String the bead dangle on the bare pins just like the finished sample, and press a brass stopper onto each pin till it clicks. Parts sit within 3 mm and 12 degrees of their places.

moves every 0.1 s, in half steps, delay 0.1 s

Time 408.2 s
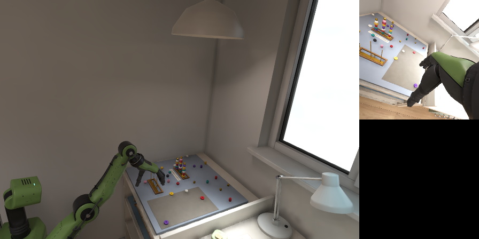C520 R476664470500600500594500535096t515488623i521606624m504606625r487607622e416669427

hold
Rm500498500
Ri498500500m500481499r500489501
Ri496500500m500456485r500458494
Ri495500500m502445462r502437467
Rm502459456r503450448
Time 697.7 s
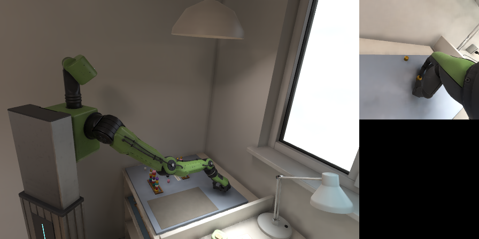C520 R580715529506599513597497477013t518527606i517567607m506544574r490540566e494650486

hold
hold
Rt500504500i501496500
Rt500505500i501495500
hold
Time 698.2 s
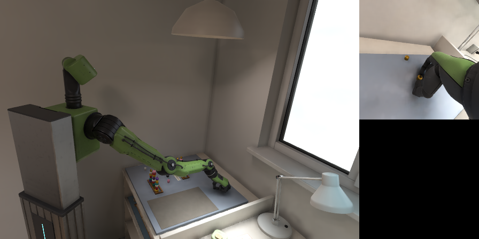C520 R580716529506599513597497478010t518529606i518565608m506544574r490540566e494650486

Ri500495500
Ri500495500
Rt500501500i500495500
Rt500503500i501495500
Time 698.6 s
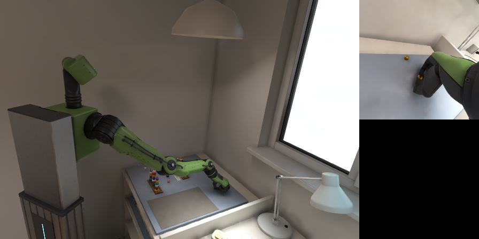C520 R580716529506599513597497478004t518532606i518559608m506544574r490540566e494650486

Rt500501499i500499499r500500499
Rt500502498i500498498m500500497r500500497
R500492500500502500500
R498482499500504500500t500503499i500496499m500500497r500500497
R498474499500506500500m500500497r500500497
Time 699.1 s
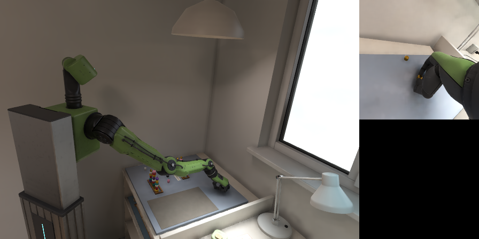C520 R580714529506599513597497477003t518533606i518558608m506544571r490540563e494650486

R498474499500506500500m500500497r500500497
R499482502500504500500i501496498m500500497r500501498
R499492502
hold
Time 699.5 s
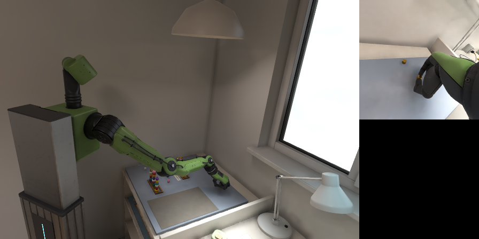C520 R580710529506599512596497473003t518533606i518558608m506544568r490541560e495650484

Rm500500499r500501499
R500498500
R500490500e500490500
R500474500e500474500
R500456500e501460498
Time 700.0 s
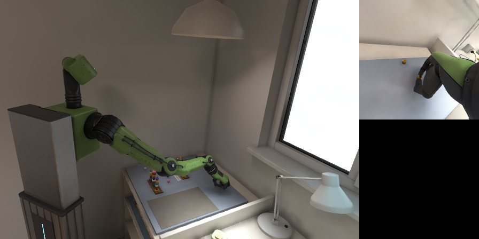C520 R580710529506599512596497473003t518533606i519558608m506544567r490542559e495649484

R498446499e500456496
R499446497e500454496
R501454498e500454500
R500468500e500458504
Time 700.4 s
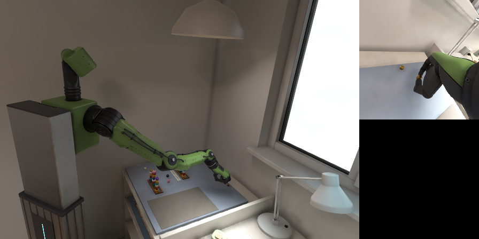C520 R580699529507599512596497473003t518533606i519558608m506544567r490542559e495640484

hold
hold
R500500500
hold
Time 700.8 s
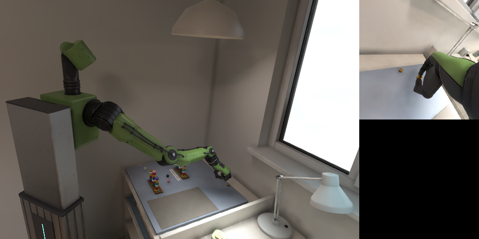C520 R580696529506599512596497473003t518533606i519558608m506544567r490542559e495635484

hold
R484498511498494499500
R467498522497488498500
R445500531495480497500
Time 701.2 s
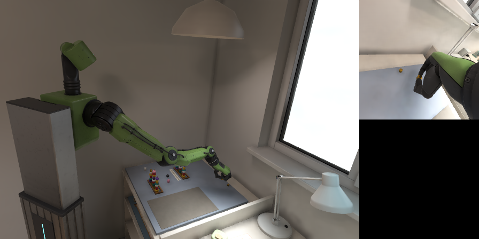C520 R579695530507599512597497475003t518533606i519558608m506544567r490542559e494636484

R430500536495474497500
R414500538495470497500
R407498536495470497500
R398498530497470498500
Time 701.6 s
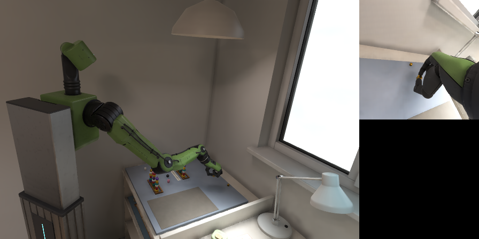C520 R565695536507599510599494492003t518533606i519558608m506544567r490542559e489643477

R392496524498470499500
R389492518498472499500
R389490511497472501500
R388488505499474502500
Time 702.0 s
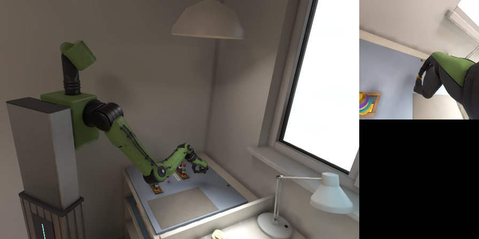C520 R544694541507599509599492513003t518533606i519558608m506544567r490542559e481650467

R388486501499474502500
R388482494501474503500
R390480487501476503500
R393476482502478504500
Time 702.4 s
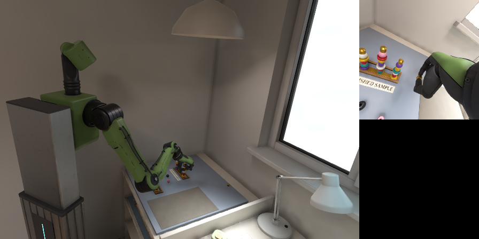C520 R521690540505599509595492532003t518533606i519558608m506544567r490542559e473655457

R393474478502478504500
R396470474502480504500
R397468468504480505500
R401468466504482505500
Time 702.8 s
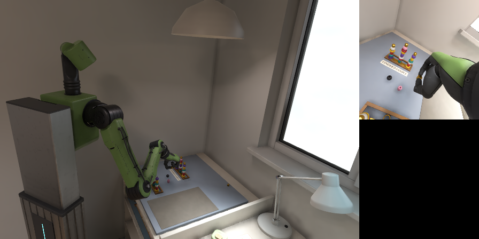C520 R499684535502599512589493546003t518533606i519558608m506544567r490542559e465657447

R407472463503484507500
R428482471501488506500
R451492481500492504500
R473502490500496504500
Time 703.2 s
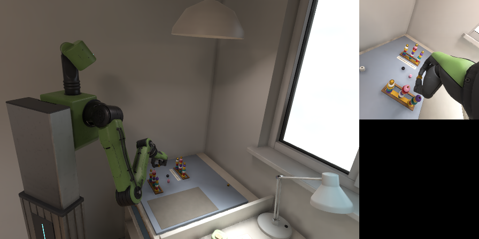C520 R481678528497599514583495555003t518533606i519558608m506544567r490542559e457657437

R486506496
R496506500499500502500t501502499
hold
hold
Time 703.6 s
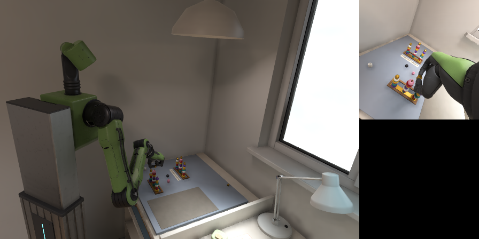C520 R478679526495599513582497557003t518533606i519558608m506544567r490542559e454658436

hold
hold
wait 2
R494506506501494498500
R491512511501488498500
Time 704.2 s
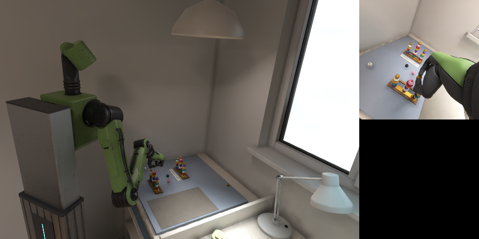C520 R478679527495599513582497557003t518533606i519558608m506544567r490542559e454658436

R491518511499488497500
R496522507501490498500
R498524503501494498500
R500522500500496500500
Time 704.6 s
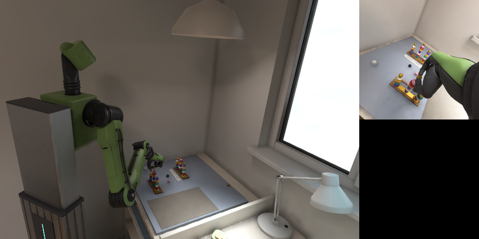C520 R476682528495599513578495563003t518533606i519558608m506544567r490542559e451659436

R498512499
hold
hold
hold
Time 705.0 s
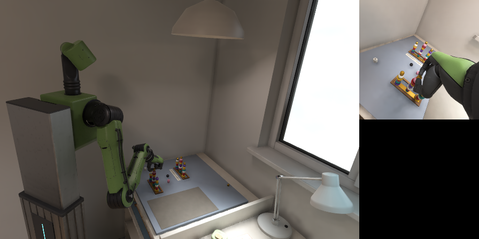C520 R476685528495599513576495564003t519533606i519558608m506544567r490542559e450658435

Rt500501499i500498499
R501498503t499500500i500499500
R501496503t500498500i500502500
R500494500t500497500i500503500
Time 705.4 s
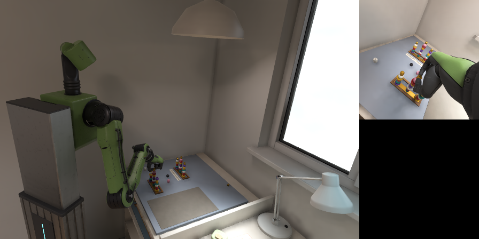C520 R476685529495599513576495564003t519533606i518558608m506544567r490542559e450659435

R500486500500502500500t501495501i500504500
R500482500t500496500i499504500
R500484500497500498500t499499500i499503500m500500504r500499503
R500492500493496496500m500500506r500499505
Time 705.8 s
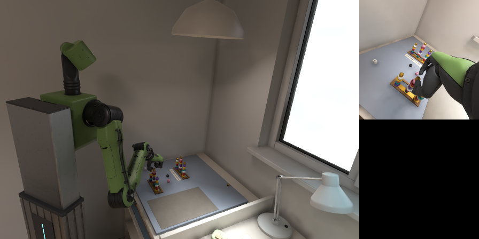C520 R476683529495599513577495564010t519528607i518563608m506544567r490542559e451659436

R499496502492494497500i500501499m500500506r500499505
R499498502492494497500r500499504
Rm500500502
Rr500500501
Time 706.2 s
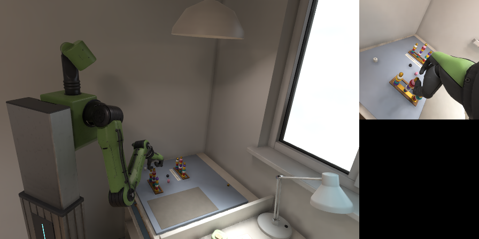C520 R476682529497600508575497566010t518529607i518565608m506543573r490540565e450660439

hold
hold
Rt500505499i501495500
hold
Rt500505500i500495500
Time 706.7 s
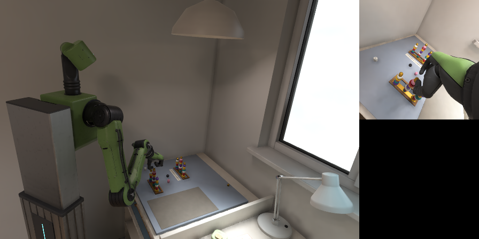C520 R476682529497600507574497567007t518531606i518562608m506543574r490540566e450660439

Ri500495500
Ri500495500
Rt500501500i501495500
Rt500502500i501495500
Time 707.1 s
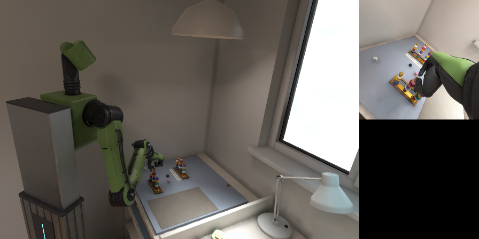C520 R476682529497600507574497567000t518535607i519556608m506543574r490540566e450660439

Rt500503500i501495500
Rt500504500i500497500
hold
Rt500504500
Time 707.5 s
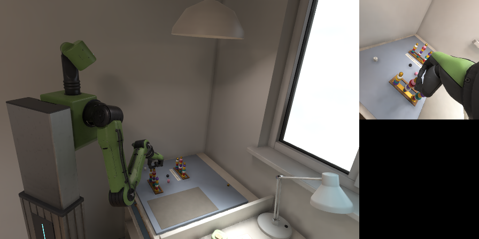C520 R476682529497600507574497567000t518538607i519551608m506543574r490540566e450660439

Rt500505500
Rt500501499i500498499
Rt501502498i501496498m500500498r500500498
Rm500500497r500500497
R500504500t500502498m500500497r500500497
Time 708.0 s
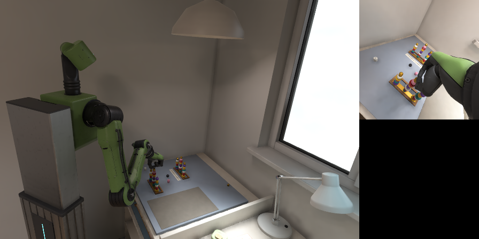C520 R476682529497600507574497567000t518540607i519551608m507543573r490540565e450660439

R500508500m500500497r500500497
R501512498500498500500r500501498
R501512498i500498499m500500498
R502514497i500498499
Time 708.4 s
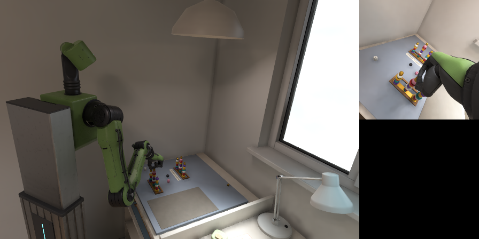C520 R476683528497600508574497567000t517539606i520550607m507543569r490541561e450660439

R503518495t501505498i501496498
R503522495t501507497i501494497m500501498r500501498
R506526494497500501500t501507498m500500497r500500497
R506526494m500500497r500501497
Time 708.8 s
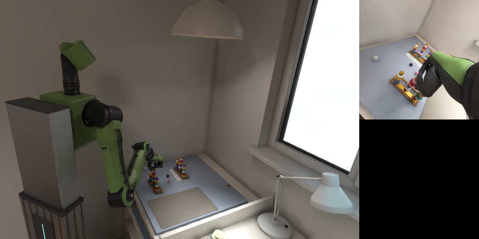C520 R476684528498600509574496568000t517540604i520550606m507544567r490542560e450659437

R505526492i501495499m500500497r500501497
R507526493
Rm500501498
R505522496
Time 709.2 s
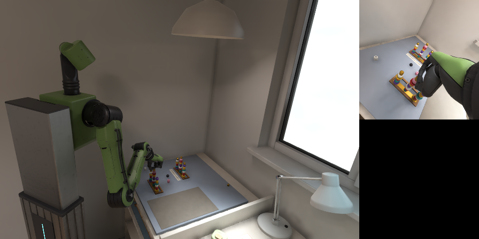C520 R476684528498600509573495568000t518540604i520551605m507544564r490543556e450659437

R504514498
R503506499
R502496501t500502502i499500502m500499511r500497510
R501492503
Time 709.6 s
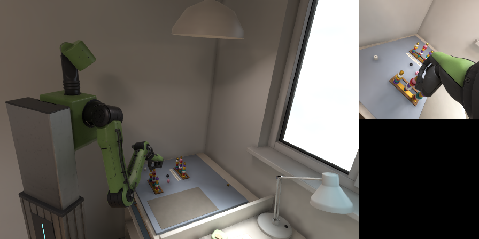C520 R476684528497600508574497568000t518540605i520551606m507545563r490543557e450660438

Rt500499500
Rt500502498i500496498m500500501r500501501
R500498500t501505497i501494497m500500497r500500497
Rt501507497i501494497r500500497
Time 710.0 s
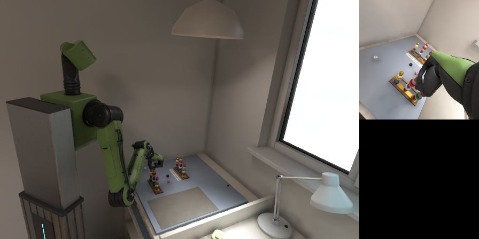C520 R476683528497600507574497567000t517540606i519551608m507544573r490540565e450660439

Rt501506497m500500497r500500497
R500496500500502500500i501495497r500500498
R503480502500504500500t501501498i500500498r500500499
R512468507501506498500t500494501i499509500m499500502r500500502
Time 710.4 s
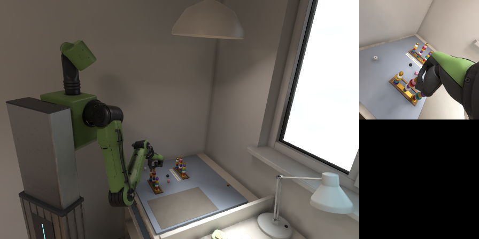C520 R476682528497600507574497567000t517540606i519551607m507544570r490540562e450660439

R541474526500508493500t500487501i498516501r500500504
R573490546499510490500i498514501r500500504
R591502555498512492500m500500502
R596506554498514492500m500500502
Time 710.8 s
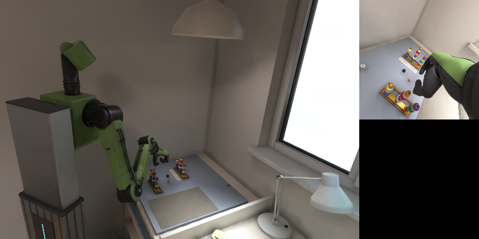C520 R487678535502600507578494562011t517529607i517566608m506544572r490540566e457660446

R599502548498514492500m500500502
R602498545498516492500
R604492542499518494500m500500501
R604490537499518494500
